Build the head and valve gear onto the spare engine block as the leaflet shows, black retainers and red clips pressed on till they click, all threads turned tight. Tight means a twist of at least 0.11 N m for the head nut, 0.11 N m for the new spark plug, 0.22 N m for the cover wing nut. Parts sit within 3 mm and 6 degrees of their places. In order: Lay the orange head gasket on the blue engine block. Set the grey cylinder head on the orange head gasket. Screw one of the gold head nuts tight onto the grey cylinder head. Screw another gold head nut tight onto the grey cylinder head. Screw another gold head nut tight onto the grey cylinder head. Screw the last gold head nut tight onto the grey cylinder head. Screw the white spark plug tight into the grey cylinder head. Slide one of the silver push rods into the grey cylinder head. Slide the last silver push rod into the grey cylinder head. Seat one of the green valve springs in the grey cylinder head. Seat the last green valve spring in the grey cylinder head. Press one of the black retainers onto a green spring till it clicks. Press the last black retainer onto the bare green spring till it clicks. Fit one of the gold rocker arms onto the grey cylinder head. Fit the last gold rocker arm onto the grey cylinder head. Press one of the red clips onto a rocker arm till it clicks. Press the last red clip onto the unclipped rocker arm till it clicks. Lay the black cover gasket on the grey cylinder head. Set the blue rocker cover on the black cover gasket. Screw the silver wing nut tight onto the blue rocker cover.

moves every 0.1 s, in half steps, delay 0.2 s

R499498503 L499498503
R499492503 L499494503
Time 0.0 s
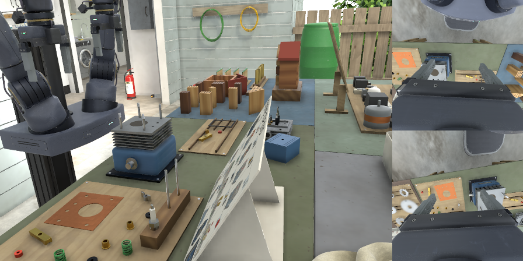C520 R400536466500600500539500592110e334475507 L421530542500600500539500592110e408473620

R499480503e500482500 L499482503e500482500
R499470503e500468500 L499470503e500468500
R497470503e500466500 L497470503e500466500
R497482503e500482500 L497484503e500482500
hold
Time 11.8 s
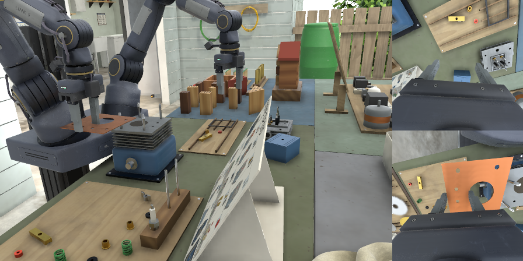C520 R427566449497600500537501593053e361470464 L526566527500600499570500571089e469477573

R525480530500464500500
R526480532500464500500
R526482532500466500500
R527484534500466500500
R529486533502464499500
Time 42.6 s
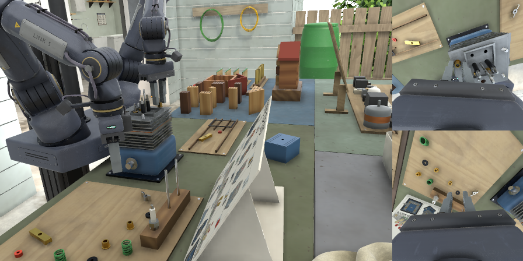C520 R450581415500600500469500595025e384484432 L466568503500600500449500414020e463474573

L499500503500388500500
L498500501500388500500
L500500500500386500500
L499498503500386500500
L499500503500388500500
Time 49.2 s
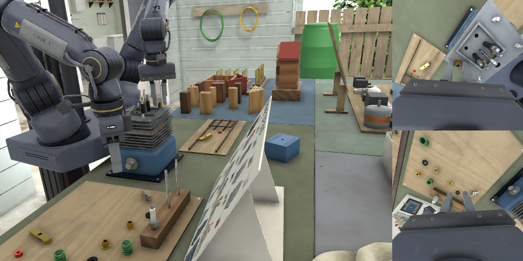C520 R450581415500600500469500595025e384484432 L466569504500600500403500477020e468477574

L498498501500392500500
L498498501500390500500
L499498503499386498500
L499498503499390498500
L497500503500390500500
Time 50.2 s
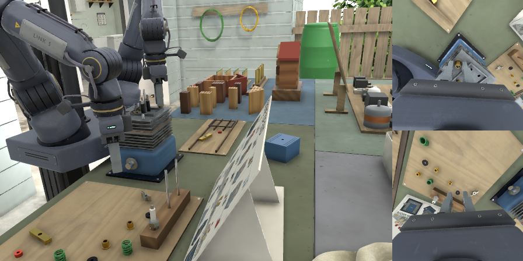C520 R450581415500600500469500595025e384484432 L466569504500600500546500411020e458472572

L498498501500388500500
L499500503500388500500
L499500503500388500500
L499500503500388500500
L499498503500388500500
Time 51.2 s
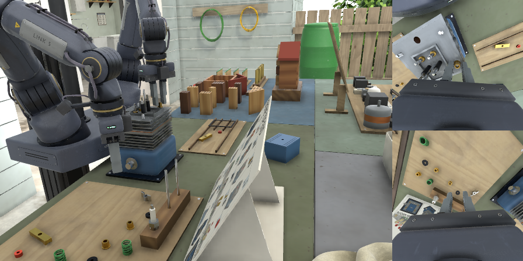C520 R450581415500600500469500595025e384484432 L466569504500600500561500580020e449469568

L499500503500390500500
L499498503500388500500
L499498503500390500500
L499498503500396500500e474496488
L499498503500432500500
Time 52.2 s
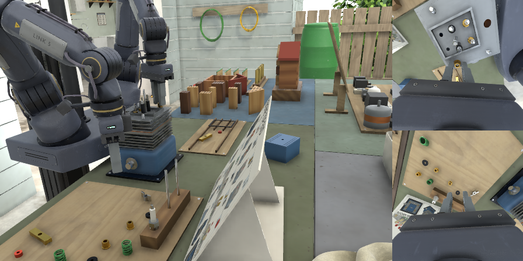C520 R450581415500600500469500595025e384484432 L466568503500600500431500573020e442467565

hold
hold
hold
hold
hold
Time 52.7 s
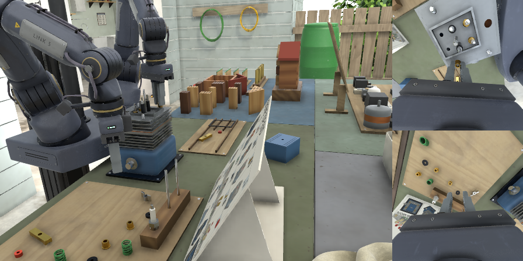C520 R450581415500600500469500595025e384484432 L466569503500600500431500572012e441467565

L497500503501546502500
L497500503501590502500
L497500503500612500500
L497500503500612500500
L497500503500614500500
L498500505501614502500
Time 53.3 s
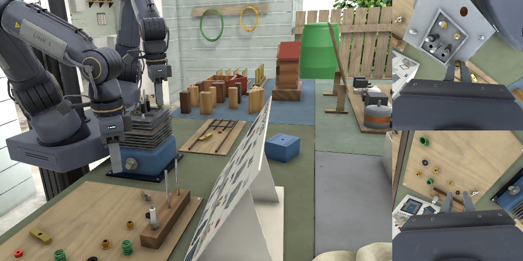C520 R450581415500600500469500595025e384484432 L466569503500600500494500600012e445468567

L498500505502612499500
L498500505502612499500
L498500505500612500500
L498500505501612502500
L498500505503614501500
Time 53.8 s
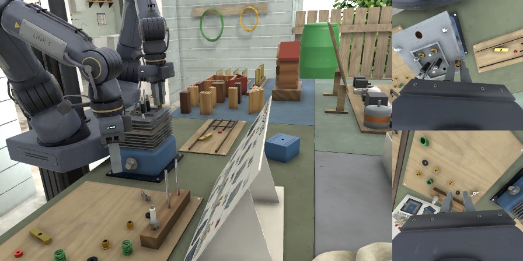C520 R450581415500600500469500595025e384484432 L466569503500600499581500558012e450469569

L498500505502612499500
L498500505500612500500
L498500505500612500500
L500500504502610499500
L500500504502612499500
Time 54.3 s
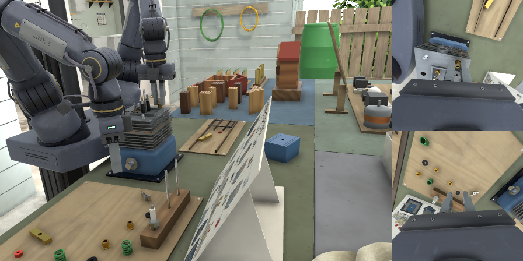C520 R450581415500600500469500595025e384484432 L466569503500600499592500462012e455471571

L500500504500612500500
L500500504500614500500
L500500504500610500500
L500500504500610500500
L500500504500610500500
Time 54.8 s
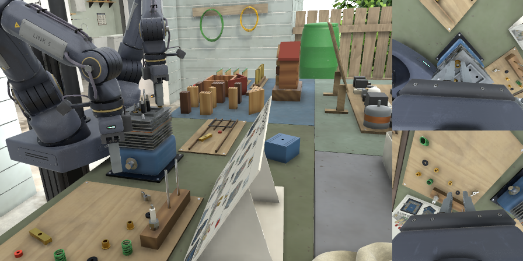C520 R450581415500600500469500595025e384484432 L466569503500600500517500401012e460473572

L500500504500612500500
L500500504500612500500
L500500504500612500500e517508503
L500500504500612500500
L499500503500604500510
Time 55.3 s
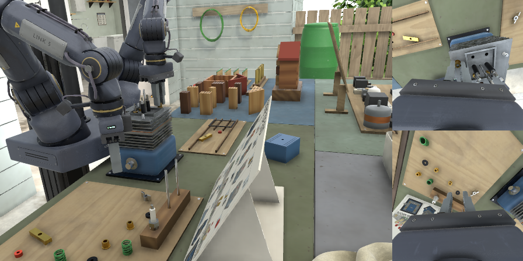C520 R450581415500600500469500595025e384484432 L466569503500600500426500433012e465475574

L499498503500566500508
L499498503500526500500
hold
L499500503500492500500
L499500503500454500500
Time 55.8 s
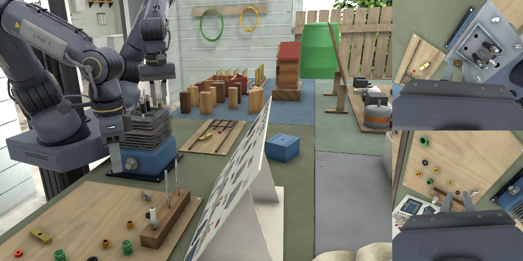C520 R450581415500600500469500595025e384484432 L466569503500600500403500477020e468477574

L499498503500414500500
L499498503500392500500
L498498501500388500500
L498500501500386500500
L499498503499388498500
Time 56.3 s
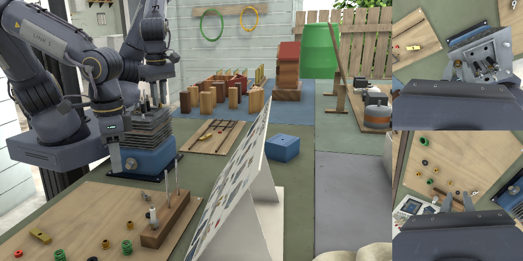C520 R450581415500600500469500595025e384484432 L466569504499600500441500419020e464474573

L499498503500388500500
L499498503500390500500
L498500501500388500500
L499500503500390500500
L499498503500390500500
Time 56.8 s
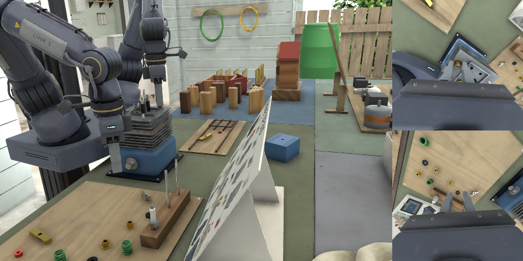C520 R450581415500600500469500595025e384484432 L466569503500600500537500407020e459472572

L499498503500388500500
L498498501500386500500
L498498501500388500500
L499498503500388500500
L499500503500388500500
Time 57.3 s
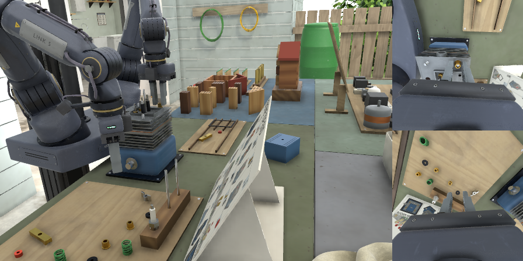C520 R450581415500600500469500595025e384484432 L466569503500600500598500481020e454470570

L499500503500386500500
L499500503500388500500
L499498503500388500500
L498498501500388500500
L498498501500390500500
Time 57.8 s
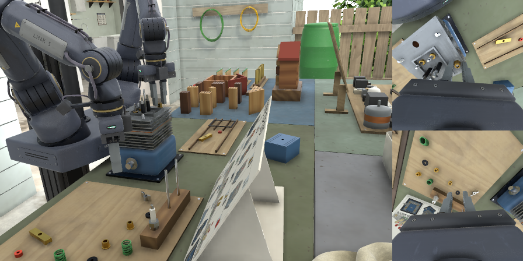C520 R450581415500600500469500595025e384484432 L466569504500600500568500573020e450469568

L499498503500388500500
L499498503500388500500
L499500503500388500500
L499500503500390500500
L499500503500394500500e473496488
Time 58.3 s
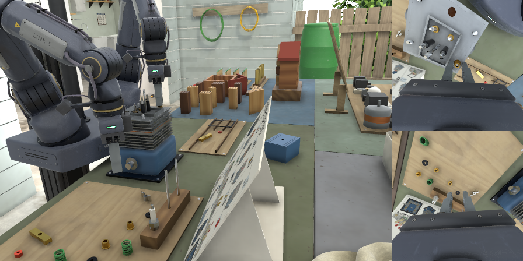C520 R450581415500600500469500595025e384484432 L466569503500600501475499597020e445468566

L499498503499432498500
L499498503499476498500
hold
L499500503500500500480
hold
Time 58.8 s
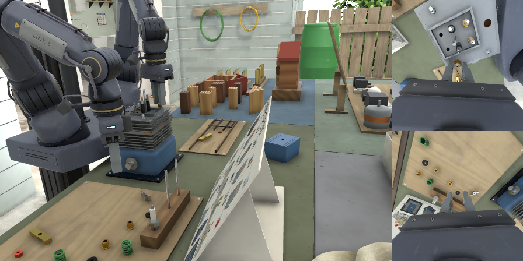C520 R450581415500600500469500595025e384484432 L466569504500600500431500573020e441467565

hold
hold
hold
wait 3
L497498503500544500500
L497498503500590500500
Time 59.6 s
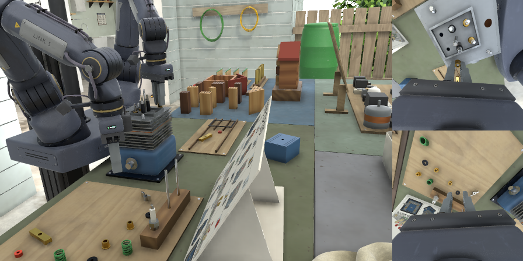C520 R450581415500600500469500595025e384484432 L466569503500600500431500573012e441467564

L497498503501612502500
L497498503501612502500
L497498503500614500500
L497498503500612500500
L497498503501612502500
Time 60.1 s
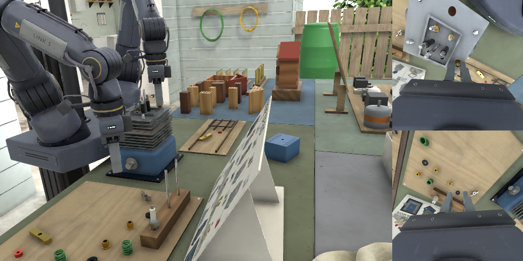C520 R450581415500600500469500595025e384484432 L466569503500600500515500599012e446468567

L498498505501612502500
L498498505500614500500
L498498505500614500500
L498498505502612499500
L498498505502614499500
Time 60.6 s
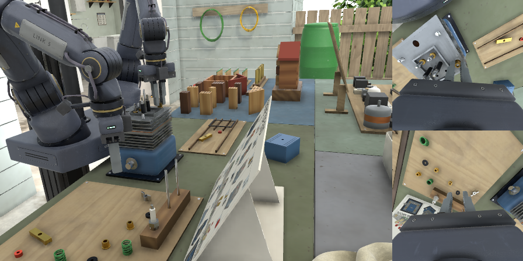C520 R450581415500600500469500595025e384484432 L466569503500600499591500541012e451469569

L498498505502614499500
L498498505500616500500
L498498505500612500500
L500498504502612499500
L500498504502614499500
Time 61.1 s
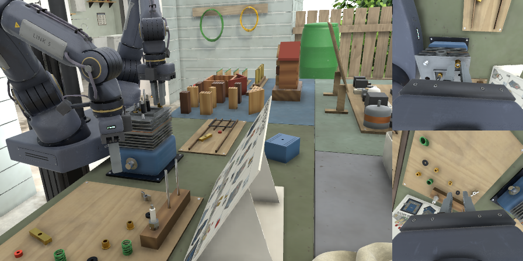C520 R450581415500600500469500595025e384484432 L466569503500600499584499445012e456471571

L500498504500616500500
L500498504500612500500
L500498504500614500500
L500498504500612500500
L500498504500612500500
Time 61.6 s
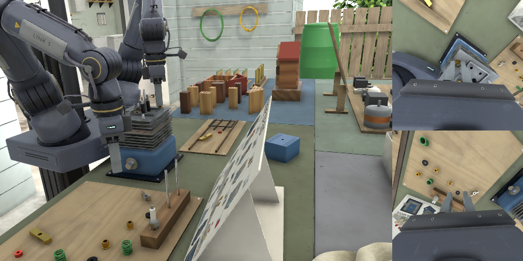C520 R450581415500600500469500595025e384484432 L466569503500600500497500400012e461473573

L500498504500614500500
L500498504500612500500
L499498503500612500500
L499498503500606500510
L499498503500568500508
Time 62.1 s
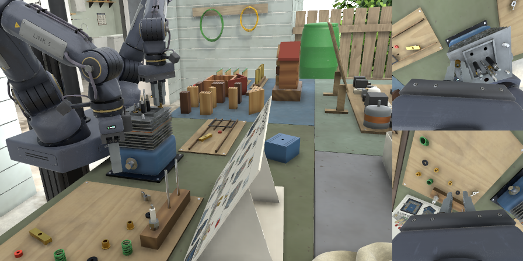C520 R450581415500600500469500595025e384484432 L466569503500600500414500449012e467476574

hold
hold
L499500503500492500500
L499500503500458500500
L499500503500420500500
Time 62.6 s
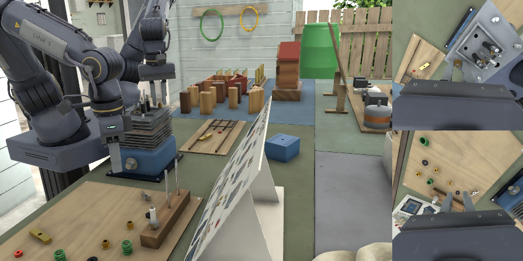C520 R450581415500600500469500595025e384484432 L466569503500600500403500475020e469477575

L498498501499398498500
L498498501500396500500
L499498503500392500500
L499498503500392500500
L499498503500394500500
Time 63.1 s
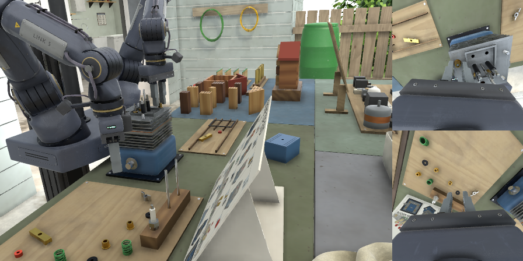C520 R450581415500600500469500595025e384484432 L466569503500600500454500411020e464475573

L499498503500396500500
L501498502500394500500
L498500501500394500500
L498500501500396500500
L499498503500394500500e476490491
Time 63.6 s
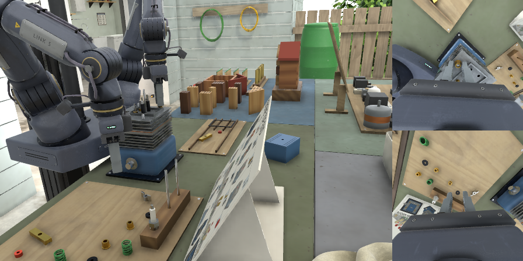C520 R450581415500600500469500595025e384484432 L466569503500600500546500411020e459472572

L499498503500394500500
L499498503500394500500
L499500503502396499500
L499498503502392499500
L499498503500394500500
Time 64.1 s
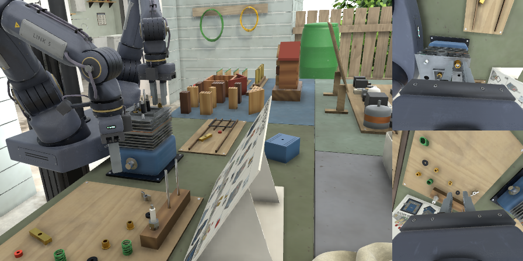C520 R450581415500600500469500595025e384484432 L466569503500600500599500486020e454470570

L499498503500396500500
L499500503500396500500
L498500501500396500500
L499500503500394500500
L499498503500400500500
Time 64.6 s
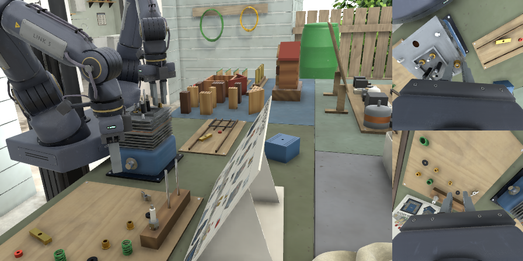C520 R450581415500600500469500595025e384484432 L466569503500600500569500572020e450469568

L499498503499438498500
L499498503499476498500
hold
L499498503500500500480
hold
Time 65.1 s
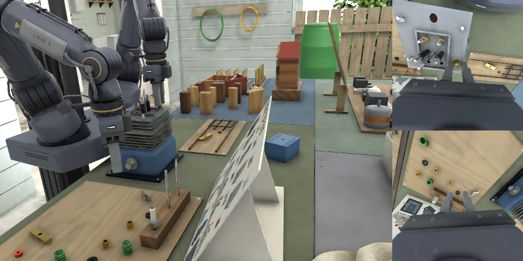C520 R450581415500600500469500595025e384484432 L466569504500600500529500596020e447468567

L498500501
hold
hold
hold
L500500504500508500500
L500500504500542500500
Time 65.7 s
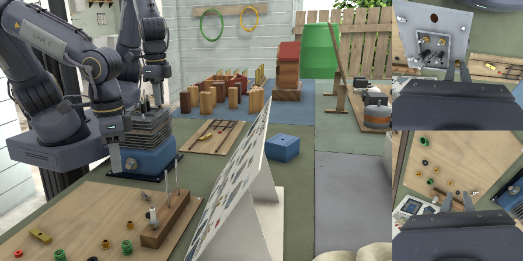C520 R450581415500600500469500595025e384484432 L466569503500600500529500596012e447468567

L500500504500582500500
L500500504500602500500
L500500504500606500500
L500500504500606500500
L499500503500608500500
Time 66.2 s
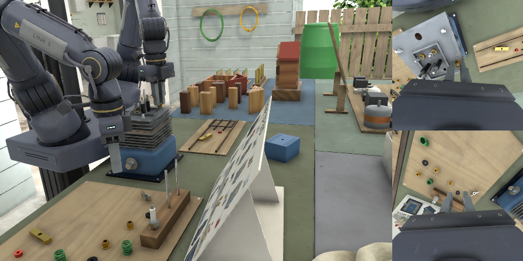C520 R450581415500600500469500595025e384484432 L466569503500600500582500557012e451469569

L499500503502606499500
L499500503500606500500
L499500503500608500500
L499500503500608500500
L499500503500610500500
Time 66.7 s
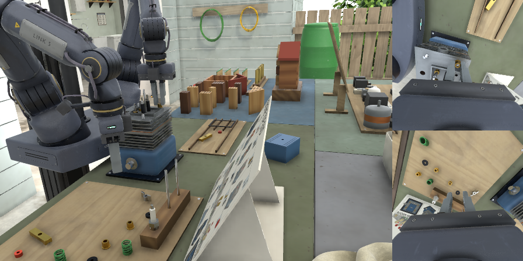C520 R450581415500600500469500595025e384484432 L466569503500600500594500465012e455471571

L499500503500606500500
L499500503500606500500
L497500503500606500500
L497500503500608500500
L497500503500608500500
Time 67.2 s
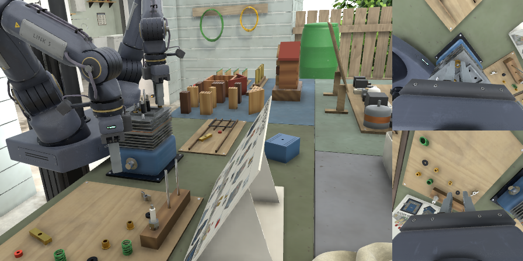C520 R450581415500600500469500595025e384484432 L466569503500600500525500403012e460473572

L497500503500606500500e513506505
L498500505500608500500
L498500505500608500500
L498500505500600500500
L498500505501564502500
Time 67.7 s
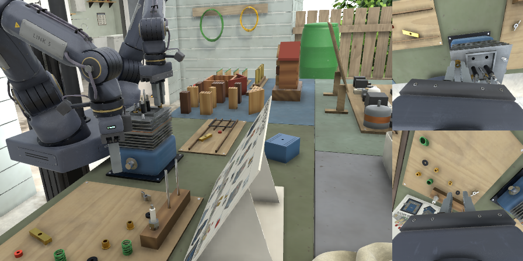C520 R450581415500600500469500595025e384484432 L466569503500600500434500425012e464475574

hold
L499500503500506500500
hold
L499500503500500500510
L499500503500500500509
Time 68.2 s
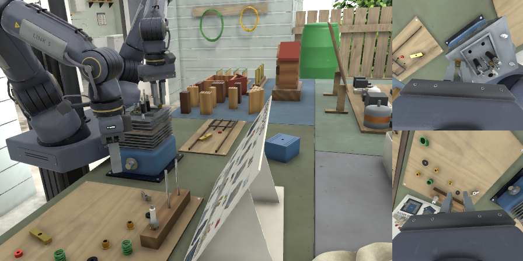C520 R450581415500600500469500595025e384484432 L466569503500600500415500447013e466476574

hold
hold
hold
hold
R500502500 L501496502
R504522494500504500500 L509482509500496500500
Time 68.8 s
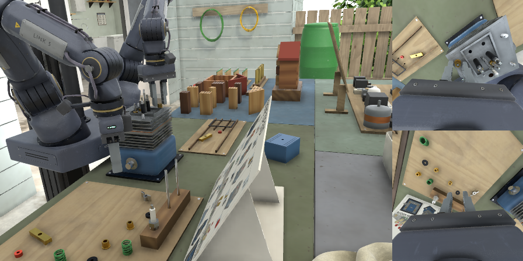C520 R450581415500600500469500595025e384484432 L466569504500600500415500447022e466476574

R510548484500510500500 L522472519500488500500
R518574476500514500500 L547480535500478500500
R521588473500516500500 L570498551500470500500
R516582477500514500500 L583512561500466500500
R510560484497510499500 L584518562500466500503
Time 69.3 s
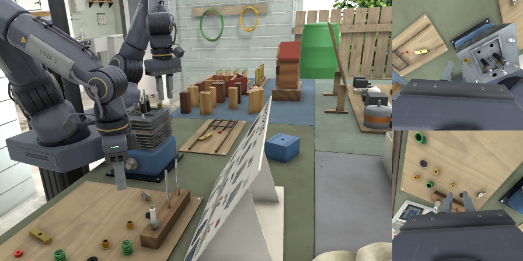C520 R454596410500600501477499597025e391492424 L475566510500600500423500436022e464475581

R505534491497506499500 L585520564500464500500
R502514499 L584522562502464499504
R498506501 L583526561501464497500
R499504503 L583530561499464498500
L581532560500464500500
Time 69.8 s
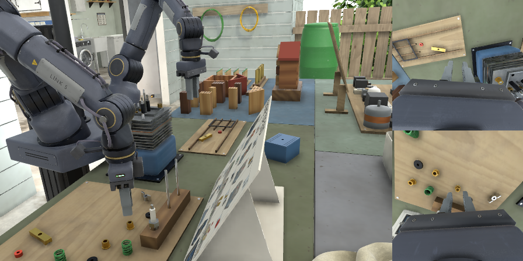C520 R455605408500600500482500598025e396497421 L498571526500600500448500415026e465476587

L577536557500466500500
L557536542501474497500
L538532529501480497500
L517518514
L505504506500496500500
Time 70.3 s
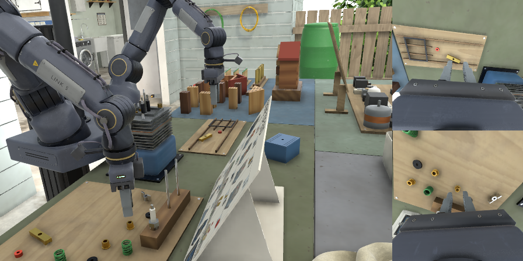C520 R455605408500600500482500598025e396497421 L515581538500600500472500404026e471480588

hold
hold
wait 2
L497500499
hold
L497498499
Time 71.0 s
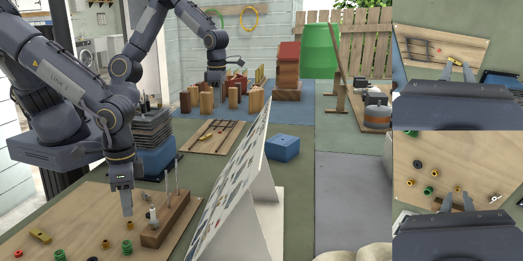C520 R455605408500600500482500598025e396497421 L515581539500600500474500403026e471480588

hold
hold
hold
R498518501500498500500
R498538501
R498544501500498500500
